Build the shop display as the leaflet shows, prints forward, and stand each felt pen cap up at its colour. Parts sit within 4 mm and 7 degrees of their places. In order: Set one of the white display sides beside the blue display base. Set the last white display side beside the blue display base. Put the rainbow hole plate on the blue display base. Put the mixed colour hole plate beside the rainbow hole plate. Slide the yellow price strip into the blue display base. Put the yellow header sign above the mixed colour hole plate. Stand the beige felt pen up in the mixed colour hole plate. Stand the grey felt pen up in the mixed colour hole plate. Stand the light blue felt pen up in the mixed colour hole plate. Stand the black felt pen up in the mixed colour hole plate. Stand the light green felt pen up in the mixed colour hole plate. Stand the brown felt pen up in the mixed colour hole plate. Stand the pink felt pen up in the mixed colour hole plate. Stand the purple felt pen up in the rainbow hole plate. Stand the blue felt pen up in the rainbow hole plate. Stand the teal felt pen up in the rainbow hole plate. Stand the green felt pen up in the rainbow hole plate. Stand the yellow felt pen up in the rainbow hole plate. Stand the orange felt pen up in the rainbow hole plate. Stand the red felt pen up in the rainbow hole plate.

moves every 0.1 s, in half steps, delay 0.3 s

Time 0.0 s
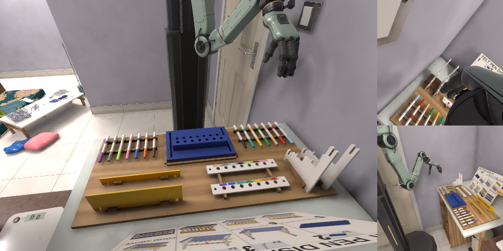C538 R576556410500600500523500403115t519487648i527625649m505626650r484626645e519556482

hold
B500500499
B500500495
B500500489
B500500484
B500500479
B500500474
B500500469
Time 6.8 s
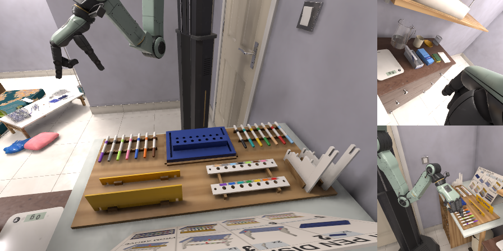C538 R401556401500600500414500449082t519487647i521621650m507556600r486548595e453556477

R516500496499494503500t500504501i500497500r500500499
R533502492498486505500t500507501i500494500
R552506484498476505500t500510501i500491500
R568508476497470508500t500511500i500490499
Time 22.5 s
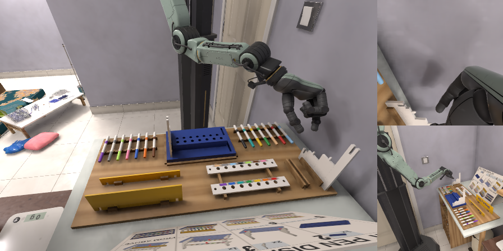C538 R590583353512571430599489506011t519535649i521578650m508552590r487548579e498541451

hold
hold
R502518484
R504534466
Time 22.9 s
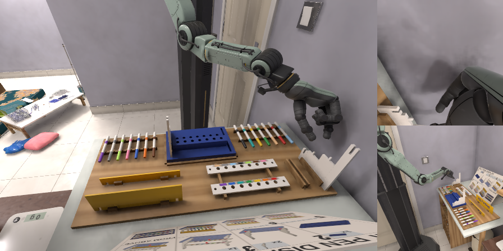C538 R593586349513571430599488506011t519535649i521578650m508552590r487548579e500539449

R504538460
R505536462
R505534468
R503528473
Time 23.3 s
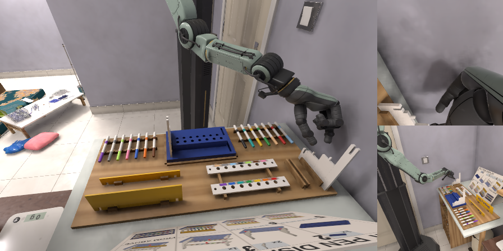C538 R594591345512571430599488506011t519535649i521578650m508552590r487548579e503534443

R500520478
R499510487
hold
hold
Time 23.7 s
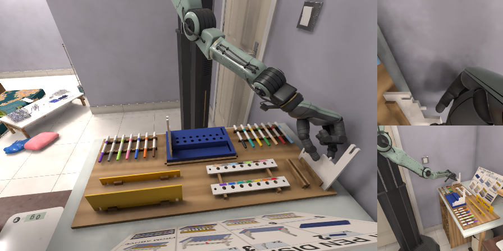C538 R595598338513570430599488506011t520535649i521578650m508552590r487548579e509524434

Rt500503500i500496500
Rt500505500i500494500
Rt500505500i500494500
Rt500505500i501493500
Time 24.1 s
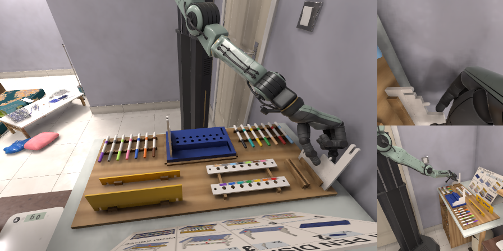C538 R595599337513570430599488506011t519535649i521577650m508552590r487548579e509523433

Rt500504500i501494500
Rt500504500i501493500
Rt500504500i501493500
Rt500505500
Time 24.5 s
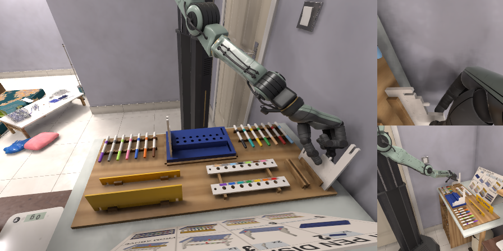C538 R595599337513571430599488506001t520541649i521570651m508552590r487548579e509523433

Rt500502499
Rt500506498i501494498m500500497r500500498
R500498500t501507497i501493497m500499496r500500496
R500488500i501494498
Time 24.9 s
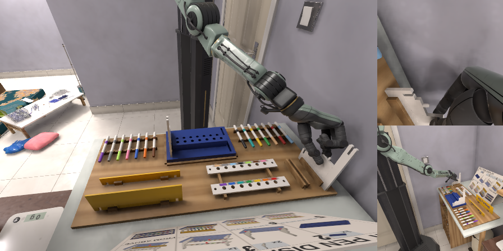C538 R595599337513571430599488506000t520543649i522564651m508552590r487548579e509523433

R500474500i500496499m500500496r500500496
R499454503t500508498m500500496r500500497
R495442504498498501500m500500496r500500497
R477454513499498503500m500500496r500500497
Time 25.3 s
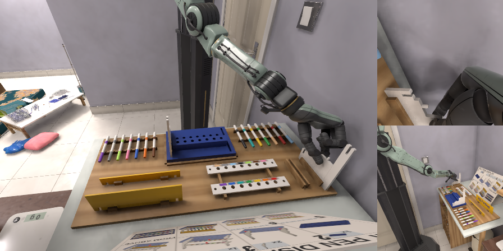C538 R595597337513571430599488506000t520541649i523561650m508551586r487548576e508525435

R459474522500500504500
R442490533498500507500t501507498i501495498m500501497r500501498
R434496540497498508500
R426502548497498510500
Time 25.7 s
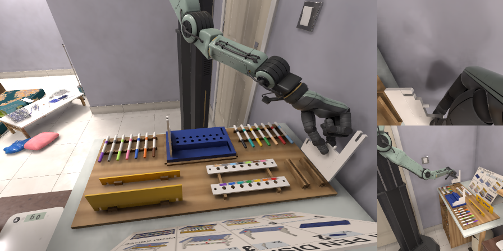C538 R592587339512570430599490507000t520543649i522563651m508551581r487548572e501534442

R418502553498500511500t501507498m500501499r499502499
R410504556499502513500
R409504558499502513500
R410504560499502513500
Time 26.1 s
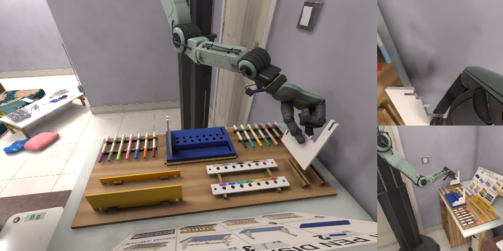C538 R576586348509570429600496508000t520543648i522564651m508552579r487549570e489546455

R411504560499502513500
R413506557499502513500
R418510553499502513500
R429516544500502511500
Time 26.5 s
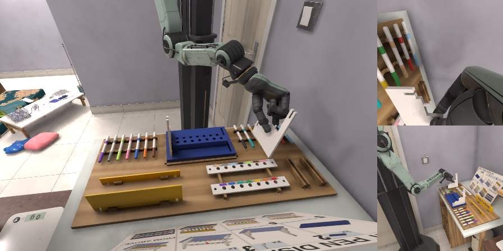C538 R556586361501569428600506507000t520544648i522564651m508553578r486551570e477554470

R451528528500502506500
R473534513
R491522504
R498506501501500502500
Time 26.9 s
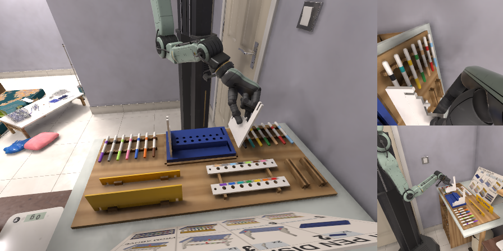C538 R539589372495568427599513506000t520544648i522564651m508553578r486551570e469557482

R500500500
hold
R500500500
R500502500497496503500
